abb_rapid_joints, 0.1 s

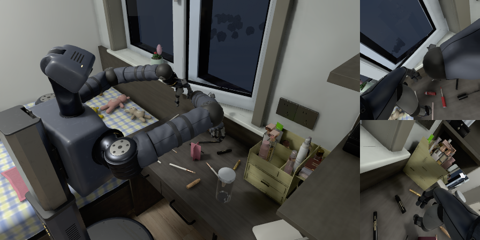R joints 101 22 -118 75 81 -101 141, 601 -242 113, 0 -5 -100, -2 -100 5, 22, tips 15 30 123, 24 67 125, 6 67 124, -10 40 65, -21 39 59. L joints 91 11 -75 89 52 -94 70, 588 -42 258, 5 0 -100, -100 4 -5, 74, tips 15 -2 124, 23 -91 125, 6 -91 125, -10 -40 66, -21 -39 60. Torso joints 605. Base. Camera -239 -703 880, 63 52 -57, 64 -77 0
T_ROB_R: MoveAbsJ [100.7,22.0,-118.0,75.4,81.4,-101.3,141.4], vmax, fine, tool0;
T_ROB_R: g_MoveTo 22.4;
T_ROB_R: Set_thumb [15.0,29.7,123.0];
T_ROB_R: Set_index [23.5,66.8,124.7];
T_ROB_R: Set_middle [6.5,67.4,124.3];
T_ROB_R: Set_ring [-9.6,40.2,65.3];
T_ROB_R: Set_little [-20.8,39.0,58.7];
T_ROB_L: MoveAbsJ [90.8,10.6,-74.7,89.4,52.0,-93.7,70.0], vmax, fine, tool0;
T_ROB_L: g_MoveTo 73.8;
T_ROB_L: Set_thumb [15.1,-2.3,124.3];
T_ROB_L: Set_index [23.5,-91.2,125.5];
T_ROB_L: Set_middle [6.1,-90.9,125.3];
T_ROB_L: Set_ring [-9.7,-40.1,66.2];
T_ROB_L: Set_little [-21.5,-39.0,59.8];
Set_torso [605.0];
Set_base [0.0,0.0,0.0];

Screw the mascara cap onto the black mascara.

T_ROB_R: MoveAbsJ [96.1,18.9,-116.4,60.5,86.2,-104.0,145.9], vmax, fine, tool0;
T_ROB_R: g_MoveTo 31.8;
T_ROB_R: Set_thumb [14.7,23.4,124.2];
T_ROB_R: Set_index [23.8,70.4,125.5];
T_ROB_R: Set_middle [6.5,70.4,125.2];
T_ROB_R: Set_ring [-9.7,40.3,66.3];
T_ROB_R: Set_little [-20.9,39.0,59.7];
T_ROB_L: MoveAbsJ [87.4,9.6,-77.3,90.9,48.9,-91.2,72.2], vmax, fine, tool0;
T_ROB_L: g_MoveTo 74.1;
T_ROB_L: Set_thumb [15.2,-2.1,124.3];
T_ROB_L: Set_index [23.4,-91.4,124.9];
T_ROB_L: Set_middle [6.1,-91.1,125.4];
T_ROB_L: Set_little [-21.3,-39.0,59.9];
Set_torso [606.0];
